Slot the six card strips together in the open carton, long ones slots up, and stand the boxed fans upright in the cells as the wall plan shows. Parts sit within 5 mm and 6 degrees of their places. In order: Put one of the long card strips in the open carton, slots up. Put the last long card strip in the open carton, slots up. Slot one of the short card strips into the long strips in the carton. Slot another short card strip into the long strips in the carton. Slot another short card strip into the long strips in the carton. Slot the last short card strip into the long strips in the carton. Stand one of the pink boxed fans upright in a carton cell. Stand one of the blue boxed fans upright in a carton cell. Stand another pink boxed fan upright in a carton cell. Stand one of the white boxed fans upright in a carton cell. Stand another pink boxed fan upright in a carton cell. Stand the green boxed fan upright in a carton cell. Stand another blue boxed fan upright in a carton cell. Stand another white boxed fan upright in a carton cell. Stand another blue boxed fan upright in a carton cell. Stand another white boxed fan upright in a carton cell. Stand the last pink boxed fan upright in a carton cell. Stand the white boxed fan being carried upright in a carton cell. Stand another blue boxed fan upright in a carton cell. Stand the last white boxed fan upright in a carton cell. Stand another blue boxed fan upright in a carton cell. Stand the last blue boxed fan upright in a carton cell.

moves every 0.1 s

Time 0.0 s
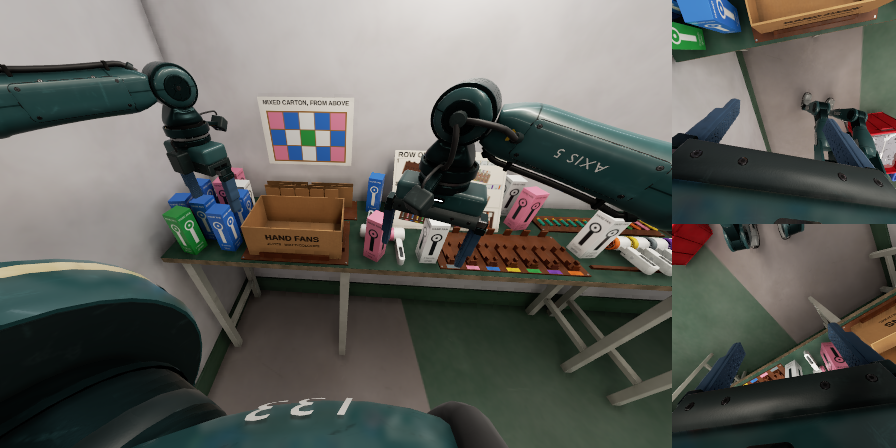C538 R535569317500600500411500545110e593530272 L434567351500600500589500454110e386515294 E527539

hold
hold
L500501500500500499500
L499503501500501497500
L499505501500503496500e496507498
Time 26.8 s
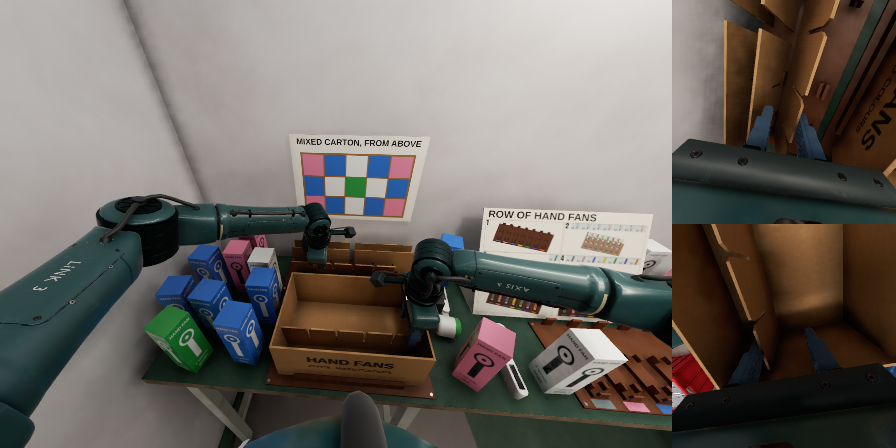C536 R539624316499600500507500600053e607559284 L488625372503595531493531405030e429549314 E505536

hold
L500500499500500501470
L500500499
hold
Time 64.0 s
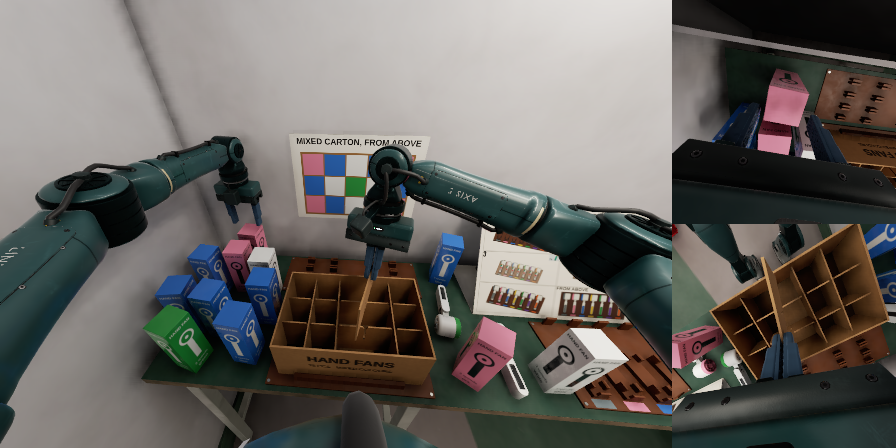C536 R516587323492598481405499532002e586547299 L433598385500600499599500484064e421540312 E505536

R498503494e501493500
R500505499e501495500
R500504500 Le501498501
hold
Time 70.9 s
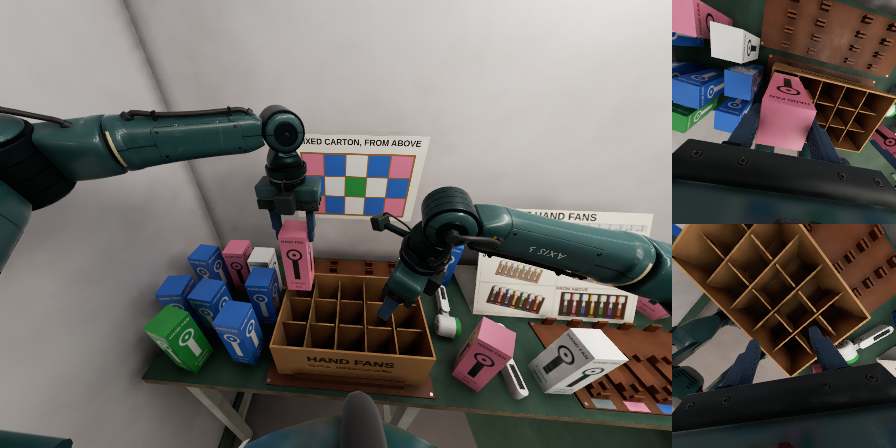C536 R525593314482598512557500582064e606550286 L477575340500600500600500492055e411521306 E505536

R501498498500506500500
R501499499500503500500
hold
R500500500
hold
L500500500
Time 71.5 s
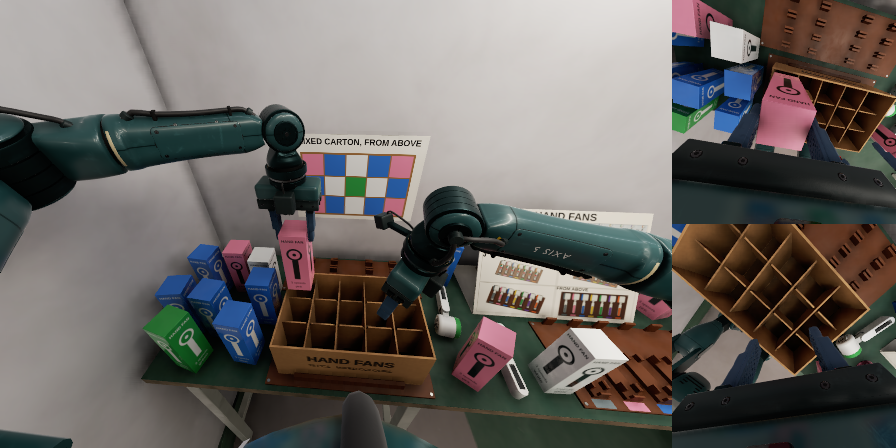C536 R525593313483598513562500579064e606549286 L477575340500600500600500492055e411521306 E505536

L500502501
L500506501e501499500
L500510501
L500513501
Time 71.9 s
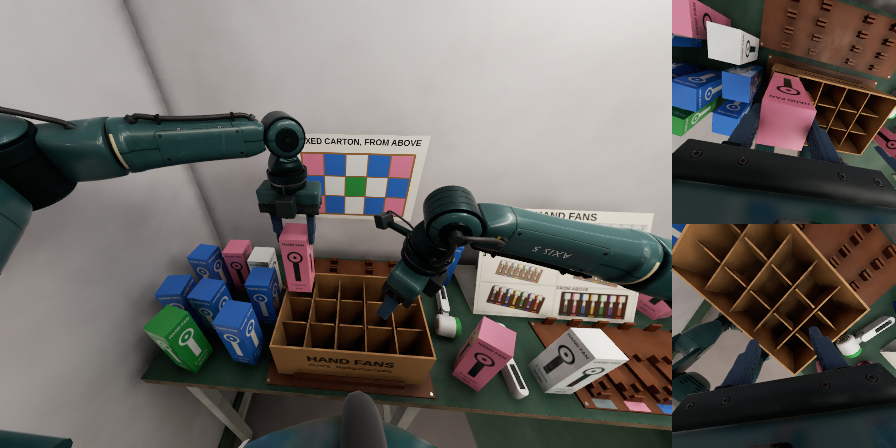C536 R525593313483598513562500579064e606549286 L477578341500600500600500492055e412521306 E505536

L499516501
L498518501
L499522501
L500527500
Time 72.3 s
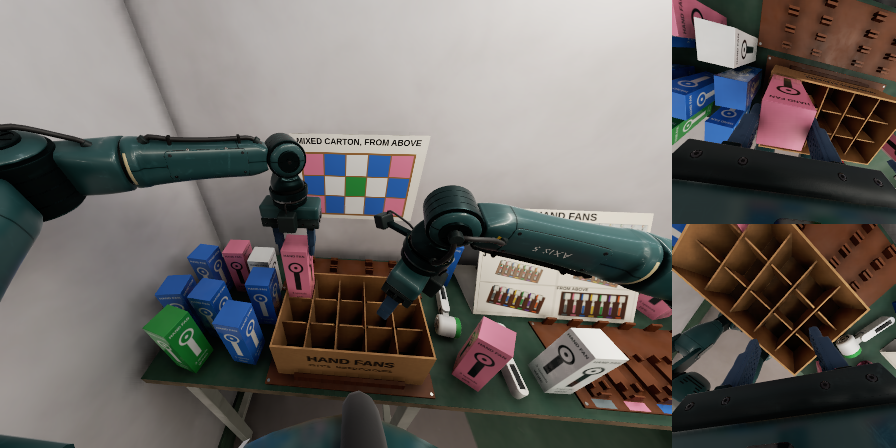C536 R525593314483598513562500579064e606549286 L477588341500600500600500492055e411526307 E505536

L501533500
L501536499e501514503
L500533499e502513503
R500500500 L500528500e501512502
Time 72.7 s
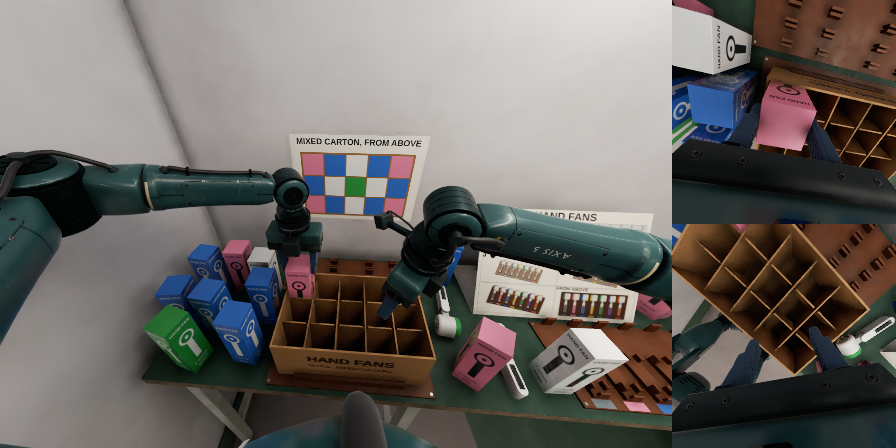C536 R525593313483598513562500579064e606549286 L477603341500600500600500492055e412532308 E505536

L500520500e502510502
L500512500e501505501
L500506500
L500503500
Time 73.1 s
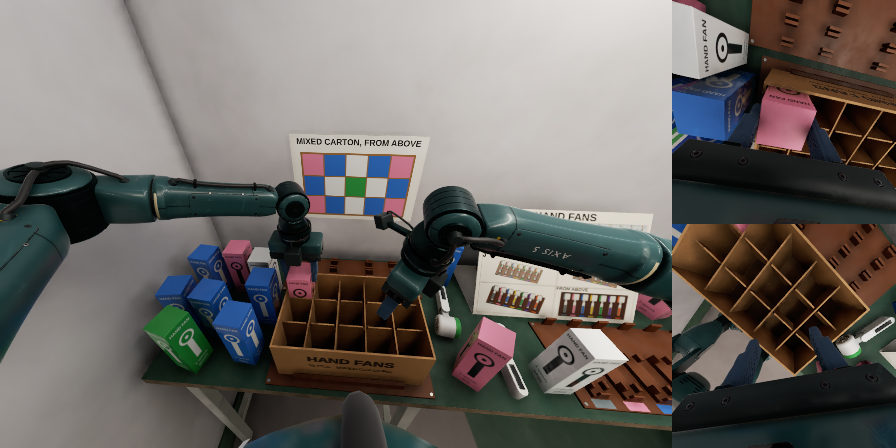C536 R525593314483598513562500579064e606549286 L477608341500600500600500492055e412535309 E505536

hold
hold
L500501500500500500510
L500501500500500500509
hold
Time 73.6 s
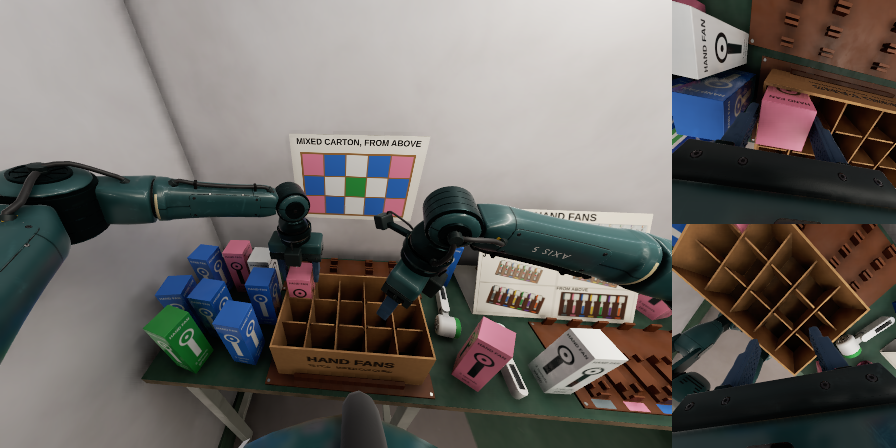C536 R525593314483598513562500579064e606549286 L477608341500600500600500492064e412536309 E505536

hold
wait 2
L500497500
L500492500
L500484500
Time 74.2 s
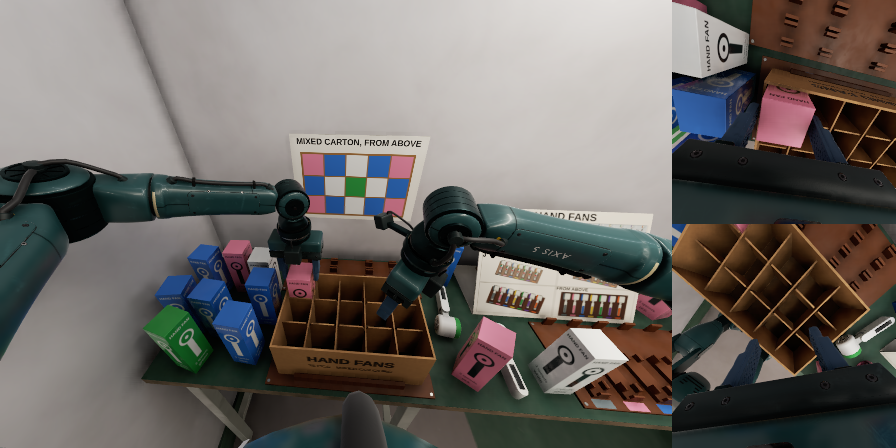C536 R525593314483598513562500579064e606549286 L477606341500600500600500492064e412535309 E505536

L500476501
L497473505
L494475512
L493481515
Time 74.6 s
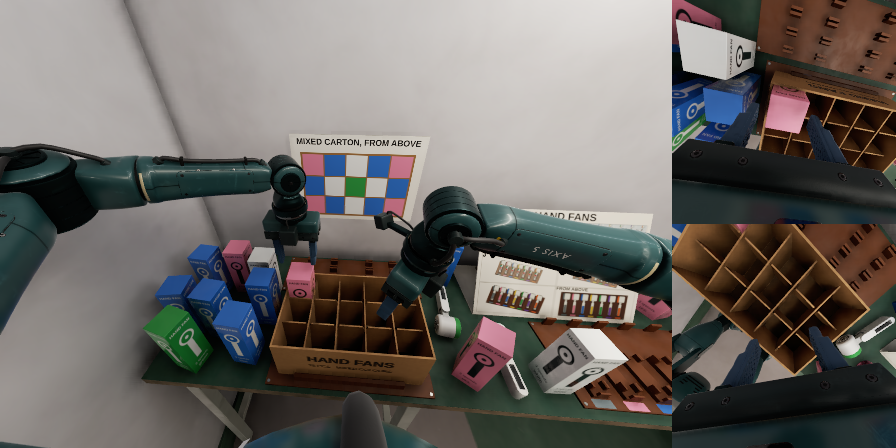C536 R525593314483598513562500579064e606549286 L476595344500600500600500492064e411531308 E505536

L494488512
L496494507
L499498503
L500500501
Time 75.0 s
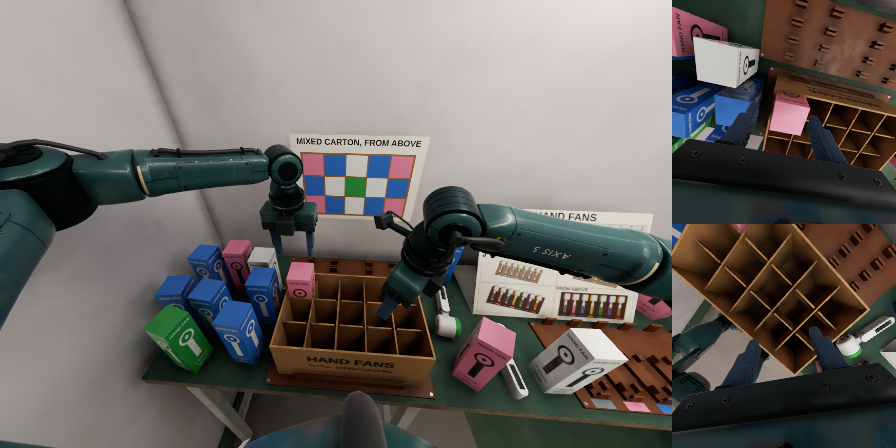C536 R525593314483598513562500579064e606549286 L474592347500600500600500492064e411530308 E505536

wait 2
B500499500
B500496500
B500492500
B500488500
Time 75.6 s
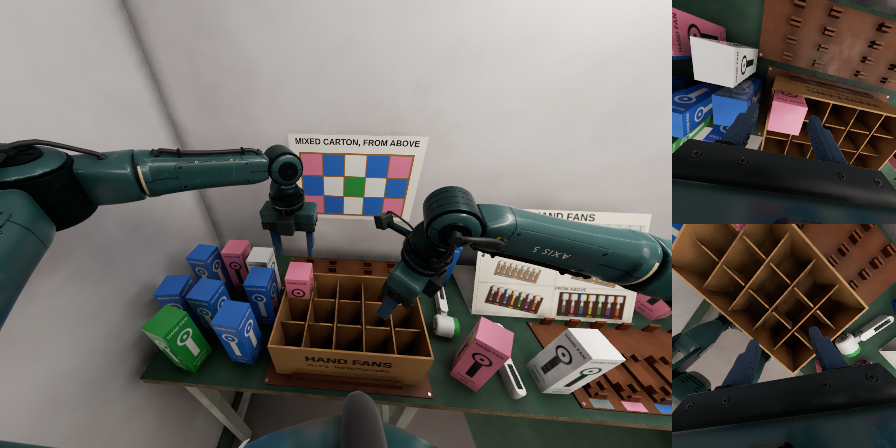C536 R525593314483598513562500579064e607549286 L474593347500600500600500492064e412530308 E505536

B500484501
B501480501
B501477501
B501474501
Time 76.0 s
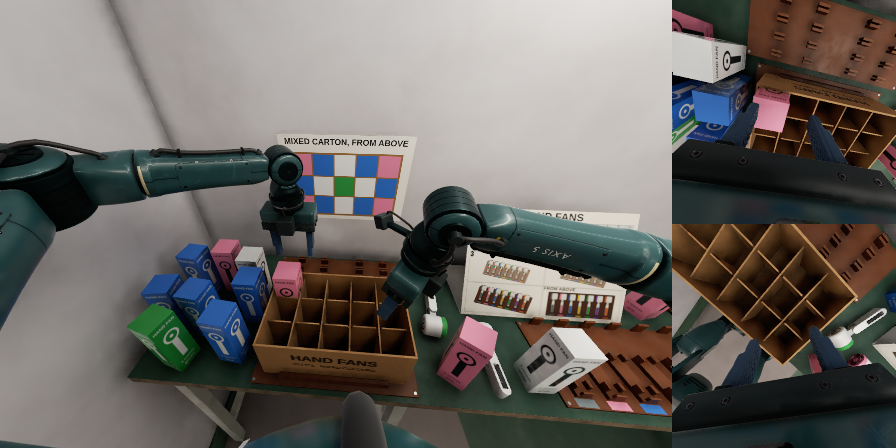C536 R525593314483598513562500579064e606549286 L474593347500600500600500492064e412530308 E505536

B500471501
B500468501
B501466501
B501465501
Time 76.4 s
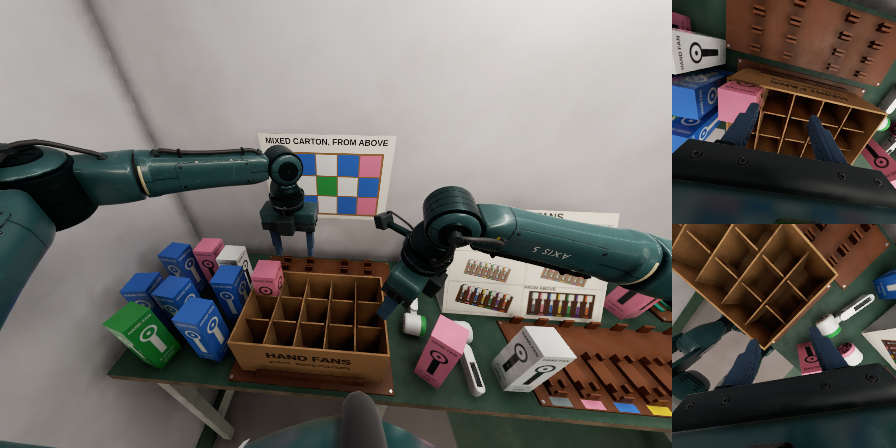C536 R525593314483598513562500579064e606549286 L474593347500600500600500492064e412530308 E505536

B501464501
B501463501
B501462501
B501462501
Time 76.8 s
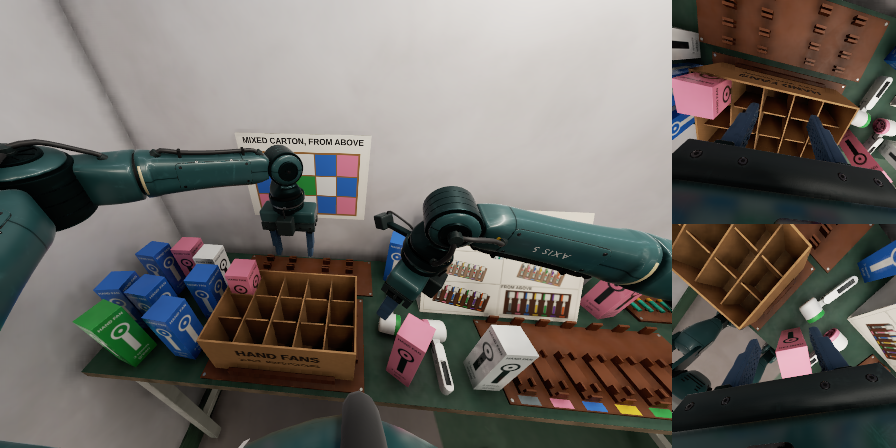C536 R525593314483598513562500579064e606549286 L474593347500600500600500492064e411530308 E505536

B501463501
B501465501
B501466501
B500468502
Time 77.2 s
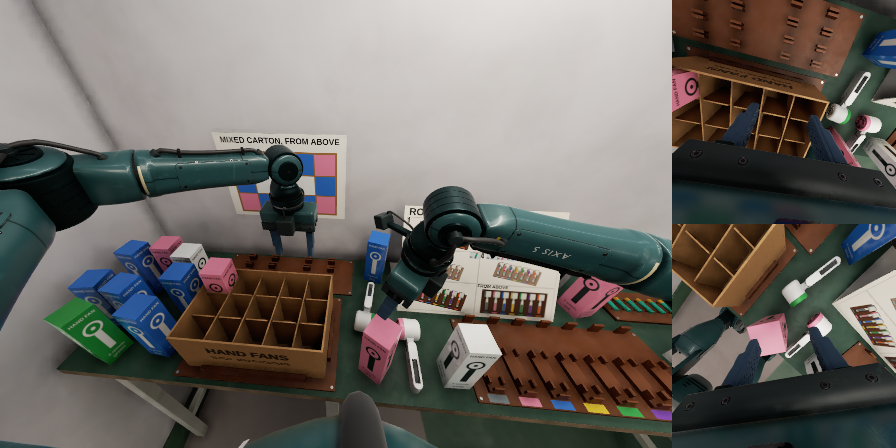C536 R525593314483598513562500579064e606549286 L474593347500600500600500492064e412530308 E505536

B500470501
B501473501
B501476501
B500479501
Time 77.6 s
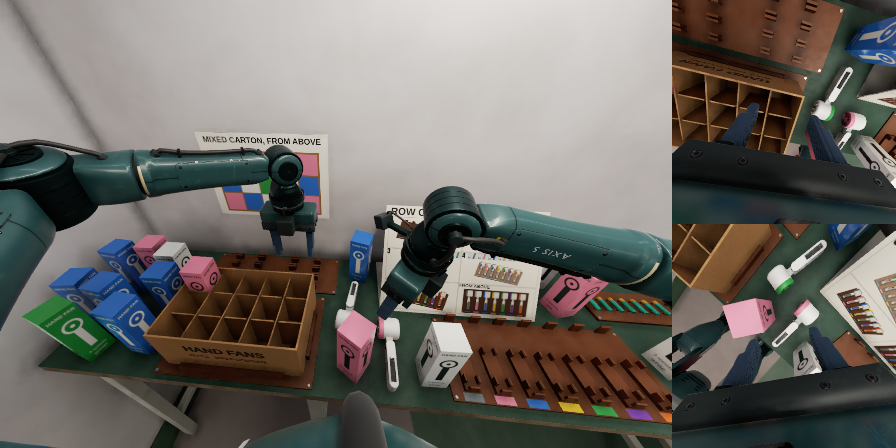C536 R525593314483598513562500579064e606549286 L474593347500600500600500492064e411530308 E505536

B500482500
B500487500
B500491500
B500495500
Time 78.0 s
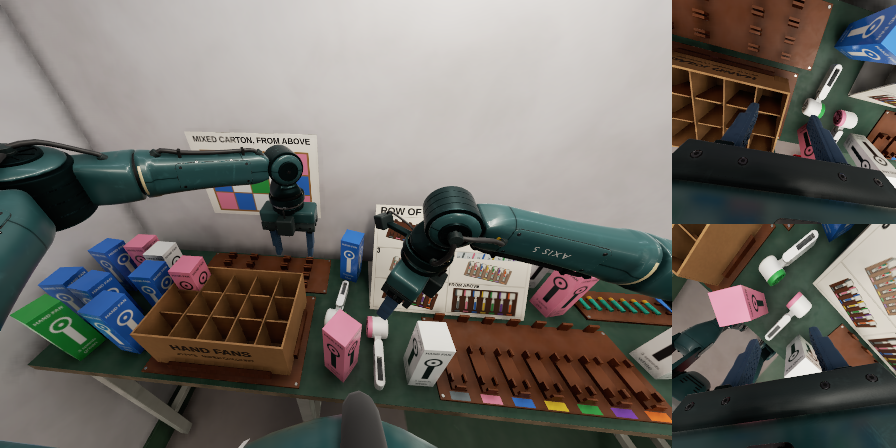C536 R525593314483598513562500579064e606549286 L474593347500600500600500492064e411530308 E505536

hold
hold
hold
hold
